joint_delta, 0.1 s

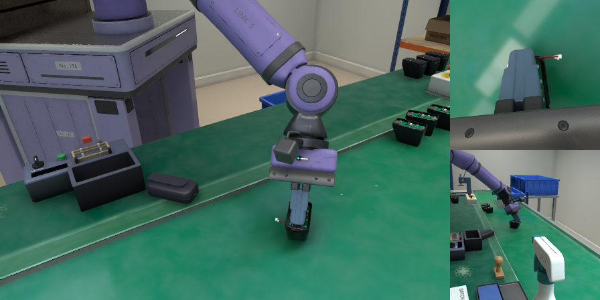R joints 51 81 27 53 -77 47 -85, 855 -684 48, 0 -54 -84, -100 0 -1, 0. Camera 878 -1100 413, -26 82 -51, 96 28 -5

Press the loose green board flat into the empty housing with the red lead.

R499504499497500499500500
